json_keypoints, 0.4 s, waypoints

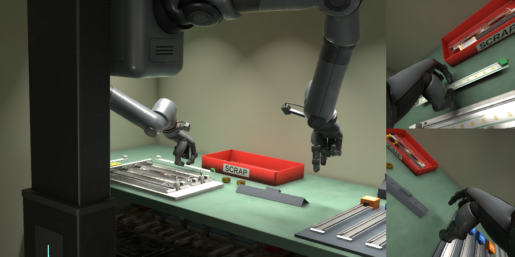R 482 -322 992, -1 0 -100, 99 16 -1, 46, tips 17 4 122, 27 89 124, 6 44 74, -13 40 67. L 538 221 885, -1 -1 -100, -99 -15 1, 5, tips 17 -30 108, 25 -58 109, 6 -44 65, -13 -41 58. Base. Camera -890 -1035 1331, 75 64 -16, 65 -76 2
{"right": {"points": [483.0, -322.4, 1112.3, 449.6, -327.8, 992.5, 514.8, -316.9, 992.1], "thumb": [17.0, 3.7, 122.3], "index": [27.4, 88.9, 123.6], "middle": [5.6, 43.6, 74.4], "ring": [-13.1, 39.9, 66.6]}, "left": {"points": [539.6, 223.2, 1004.8, 526.1, 219.6, 885.0, 550.4, 223.2, 884.7], "thumb": [17.1, -30.2, 107.6], "index": [25.0, -58.3, 109.2], "middle": [5.6, -44.2, 65.3], "ring": [-13.4, -41.3, 58.1]}, "base": [0.0, 0.0, 0.000]}

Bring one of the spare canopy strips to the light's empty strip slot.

{"right": {"points": [483.0, -322.5, 1112.1, 449.8, -327.8, 992.3, 514.7, -317.0, 991.9], "thumb": [17.1, 3.4, 122.2], "index": [28.0, 88.0, 123.4], "middle": [5.6, 43.4, 73.8], "ring": [-13.2, 40.1, 66.4]}, "left": {"points": [533.7, 213.4, 1053.0, 522.3, 210.7, 933.2, 542.2, 212.8, 932.9], "thumb": [17.6, -34.0, 106.2], "index": [25.0, -54.7, 107.5], "middle": [5.6, -44.2, 65.9], "ring": [-13.2, -40.8, 58.2]}}
